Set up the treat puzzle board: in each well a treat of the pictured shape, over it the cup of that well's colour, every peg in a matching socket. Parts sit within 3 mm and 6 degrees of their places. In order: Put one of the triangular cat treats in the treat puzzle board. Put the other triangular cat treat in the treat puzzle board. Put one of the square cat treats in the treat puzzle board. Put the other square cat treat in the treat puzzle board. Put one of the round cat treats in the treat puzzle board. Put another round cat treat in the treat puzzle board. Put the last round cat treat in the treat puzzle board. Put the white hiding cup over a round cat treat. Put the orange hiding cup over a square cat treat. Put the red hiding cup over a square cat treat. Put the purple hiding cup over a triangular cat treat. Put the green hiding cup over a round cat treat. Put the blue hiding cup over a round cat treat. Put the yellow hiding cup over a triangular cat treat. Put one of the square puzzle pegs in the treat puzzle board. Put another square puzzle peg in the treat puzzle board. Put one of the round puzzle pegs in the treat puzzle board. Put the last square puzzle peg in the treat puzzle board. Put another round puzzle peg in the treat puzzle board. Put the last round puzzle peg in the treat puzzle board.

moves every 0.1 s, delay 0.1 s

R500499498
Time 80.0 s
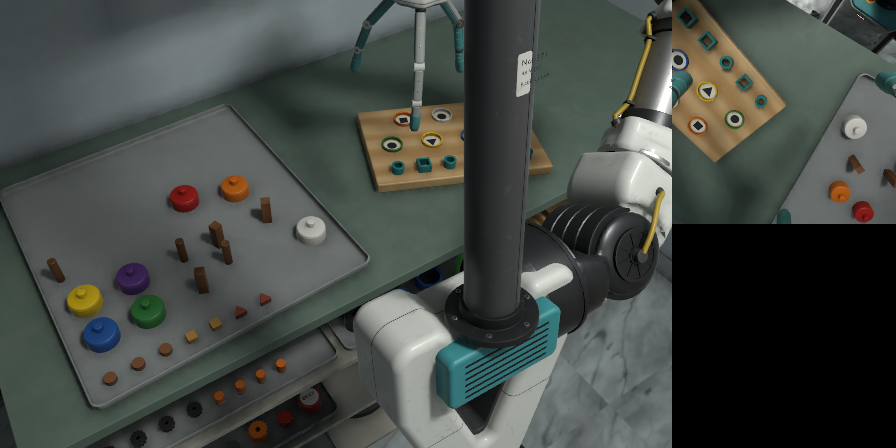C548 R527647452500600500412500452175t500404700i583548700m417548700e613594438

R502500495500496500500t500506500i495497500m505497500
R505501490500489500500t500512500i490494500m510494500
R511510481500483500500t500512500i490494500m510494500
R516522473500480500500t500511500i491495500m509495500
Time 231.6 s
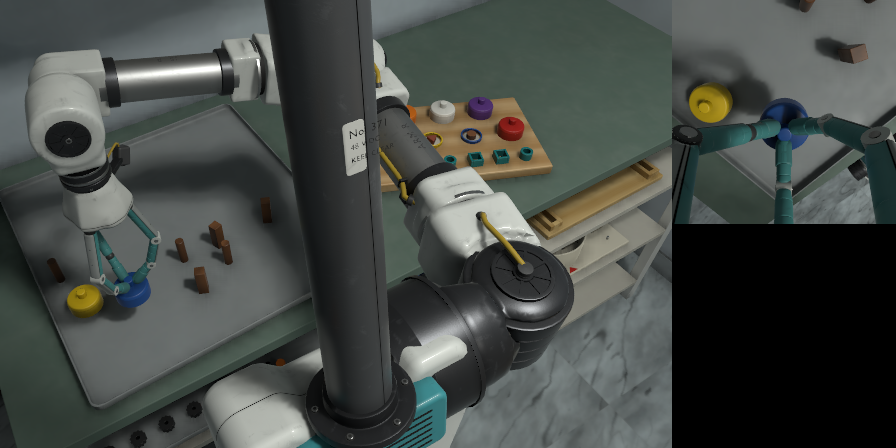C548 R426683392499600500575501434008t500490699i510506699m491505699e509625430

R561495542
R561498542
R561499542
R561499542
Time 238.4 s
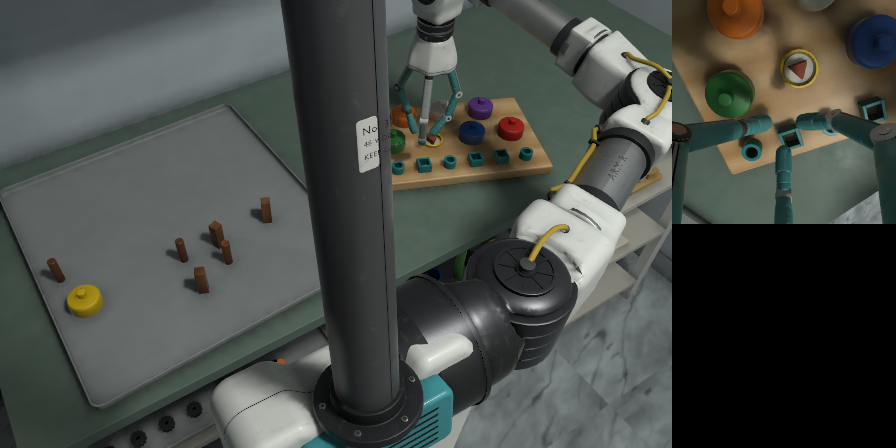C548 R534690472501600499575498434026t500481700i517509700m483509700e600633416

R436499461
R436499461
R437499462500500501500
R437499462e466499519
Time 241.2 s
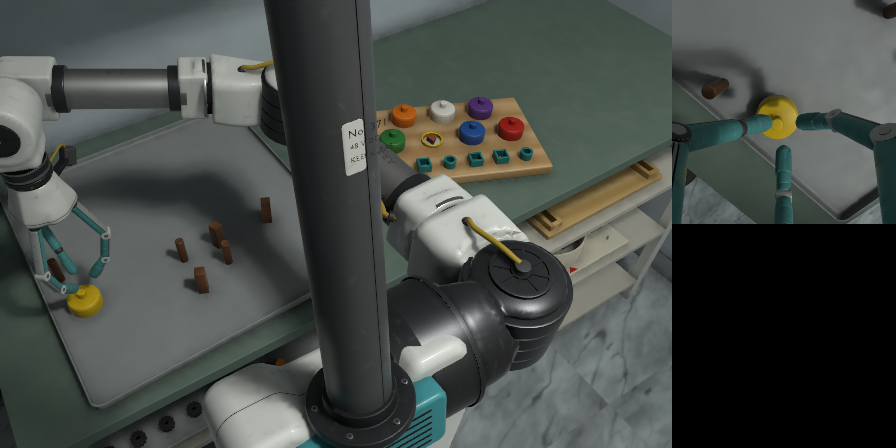C548 R399692395500600500575499434026t500481700i517509700m483509700e485630418

hold
hold
hold
hold
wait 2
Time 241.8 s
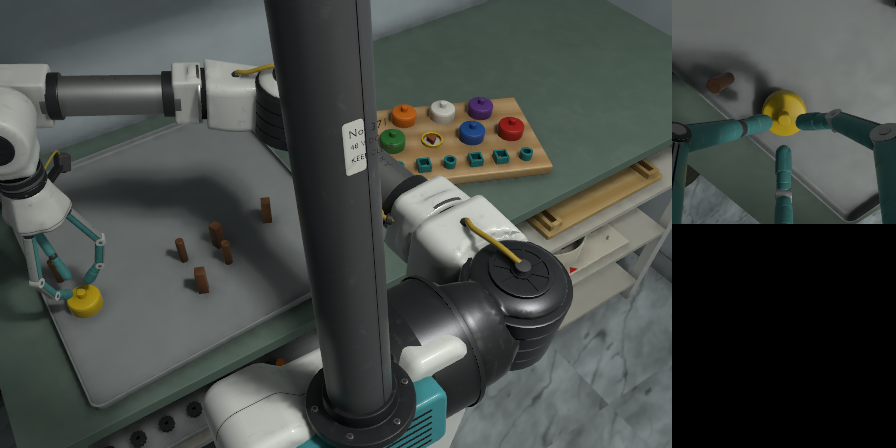C548 R398693395500600500575500434026t500481700i517509700m483509700e484630417

R500500499
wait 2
R500505500
R501511501
R501515501
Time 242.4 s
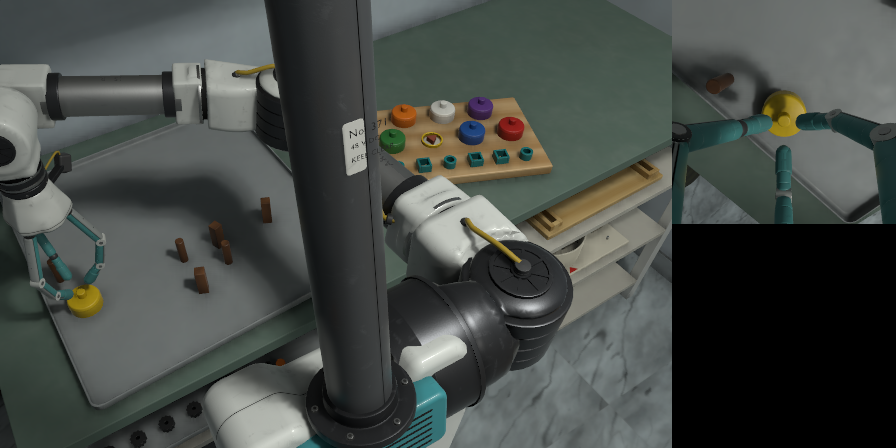C548 R398694395500600500575500434026t500481700i517509700m483509700e484630417

R500516500
R500514499
R500511499t500503500i497498500m503498500
R500507499t500506500i495497500m505497500
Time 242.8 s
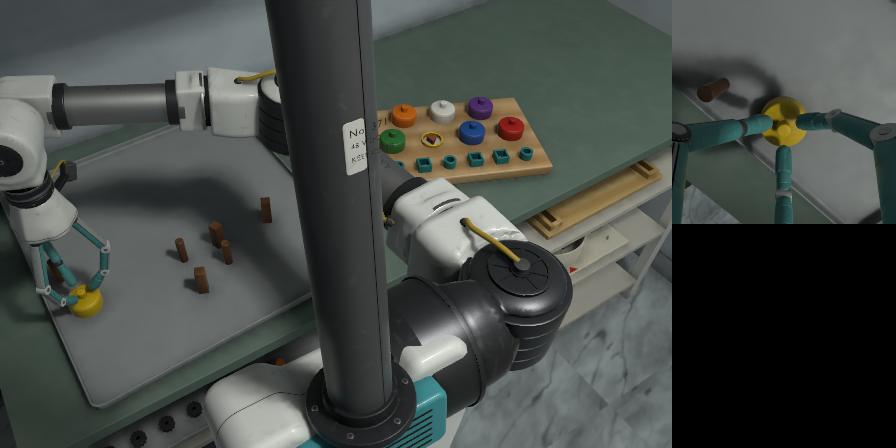C548 R398699395500600500575500434026t500481700i517509700m483509700e485633418

Ri495497500m505497500
Rt500506500i495497500m505497500
Rt500506500i495497500m505497500
Rt500506500i495497500m505497500
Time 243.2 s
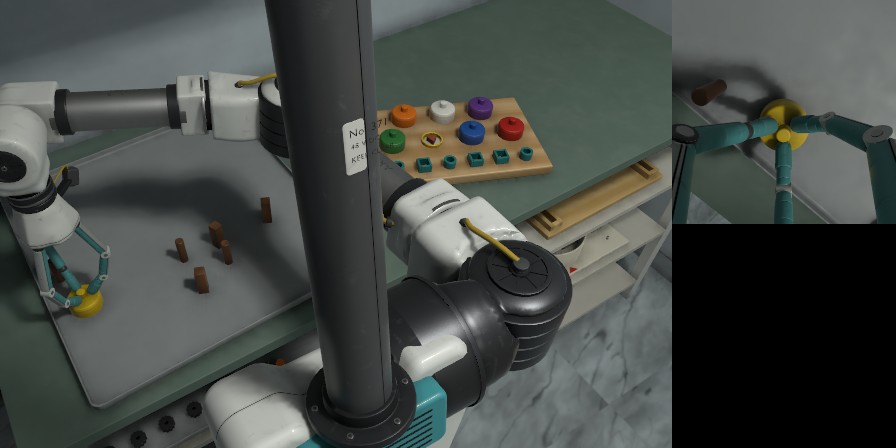C548 R399701395500600500575500434013t500487700i512506700m488506700e485634418

Rt500500499i498500499m502500499
Rt500506497i493497497m507496497
Rt500510496i488494495m512493495
Rt500512496i487492494m514492494
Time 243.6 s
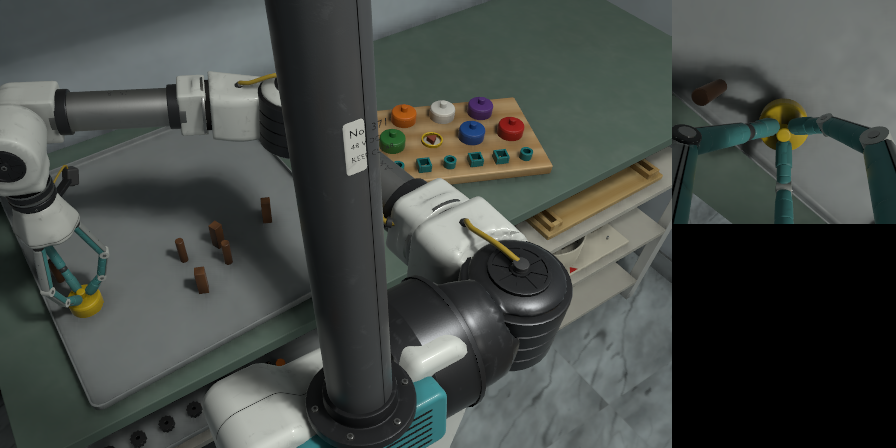C548 R399701395500600500575500434009t500490699i509505700m490506700e485634418

hold
R500497499
R500490499i488493495m513492495
R505479502
R514467507
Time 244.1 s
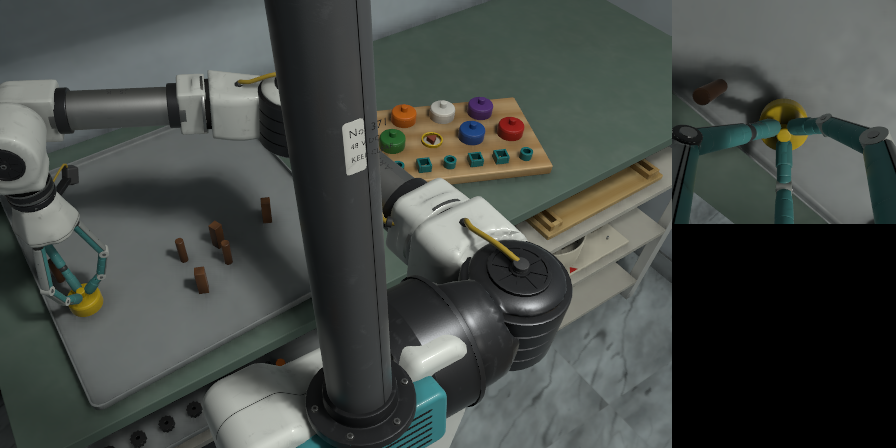C548 R399698396500600500575500434008t500490699i509505699m490506700e485633418

R527460515
R539460524
R549466530
R556474534
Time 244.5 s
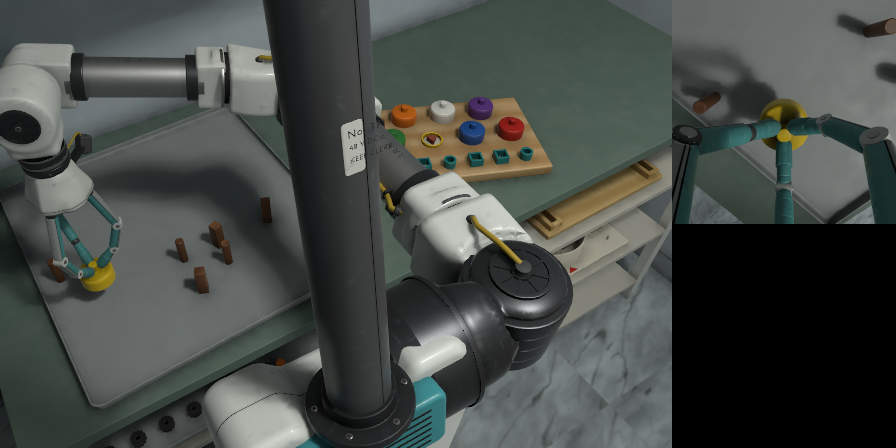C548 R409686402499600500575501434008t500490699i509505699m490506700e495627424

R559482536
R561489537
R561495537
R562497538
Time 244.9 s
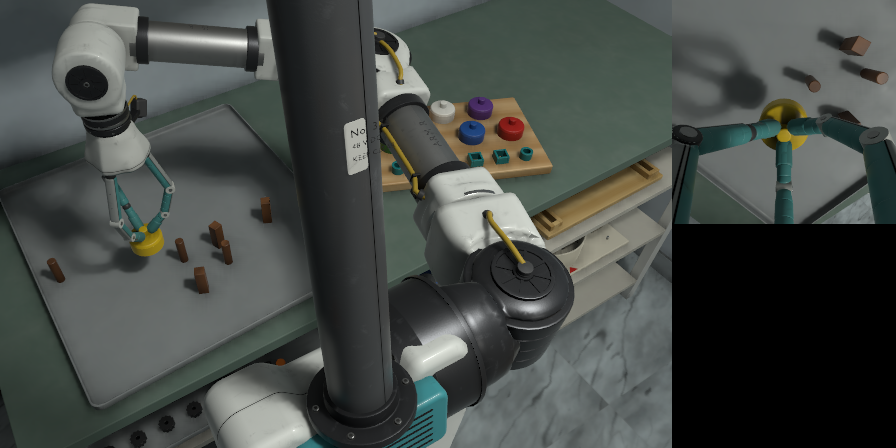C548 R429682414499600500575501434008t500490699i509505699m490506700e515627432

R562498538
R562499537
R561499537
R561499537
